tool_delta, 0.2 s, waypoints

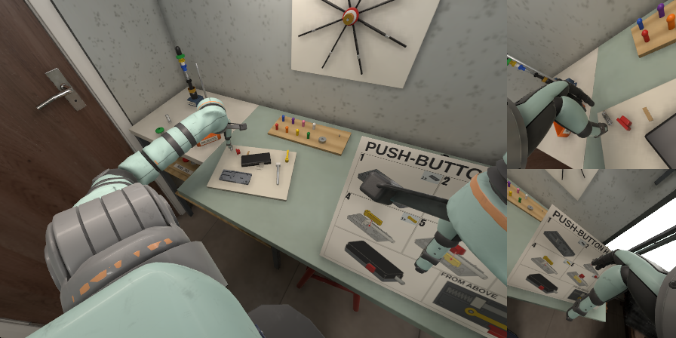R 195 273 113, 0 100 0, 77 0 63, 81, tips 13 -10 103, 18 89 104, 3 90 105. L -145 518 594, 0 100 0, 8 0 -100, 25, tips 12 -14 104, 13 -65 105, 6 -37 62. Camera 567, -9 75 66, 99 11 0

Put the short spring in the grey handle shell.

R500500500 L500501509500500501495t500498500i500502500m500500500
